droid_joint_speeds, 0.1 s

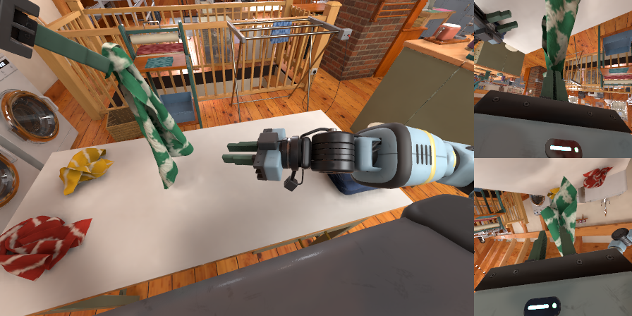R joints 87 61 -72 139 40 -28 37, 440 -73 1023, 50 81 -30, -85 52 0, 26. L joints 129 46 -63 116 93 -78 26, 485 108 1223, 50 -52 -70, 74 67 4, 3. Torso joints 413. Base. Head -15 50. Camera 185 -20 1315, 62 -17 -77, -26 -97 0

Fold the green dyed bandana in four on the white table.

[-0.64, -0.74, 0.46, -0.03, -1.14, -0.42, 0.54, 0.77, 0.00, 0.00, 0.00, 0.00, 0.00, 0.00, 0.00, 0.95, 0.000, 0.000, 0.000, 0.00, 0.00, 0.00]
